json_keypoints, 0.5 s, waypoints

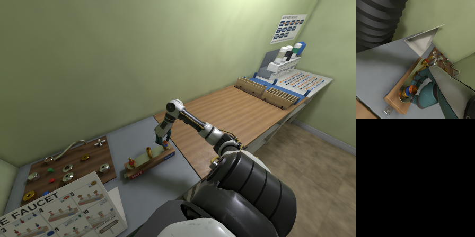R 388 -330 122, 0 0 -100, 8 100 0, 21, tips 15 29 125, 24 64 125, 7 64 125, -10 42 60, -21 41 54. Base. Head -48 42. Camera 48 -68 689, 50 -55 -67, -74 -67 0
{"arm": {"points": [388.3, -329.7, 242.5, 386.4, -350.0, 122.5, 389.7, -309.4, 122.5], "thumb": [15.0, 28.7, 124.6], "index": [24.1, 64.5, 125.5], "middle": [6.6, 64.4, 124.8], "ring": [-9.7, 41.9, 59.7], "little": [-21.3, 40.6, 54.0]}, "base": [0.0, 0.0, 0.000], "head": [-0.837, 0.733]}

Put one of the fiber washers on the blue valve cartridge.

{"arm": {"points": [388.5, -329.6, 223.7, 386.8, -349.2, 103.7, 390.0, -310.2, 103.7], "middle": [6.7, 63.7, 124.6], "ring": [-9.8, 41.5, 59.0], "little": [-21.1, 40.1, 53.6]}, "base": [0.0, 0.0, 0.001], "head": [-0.835, 0.733]}
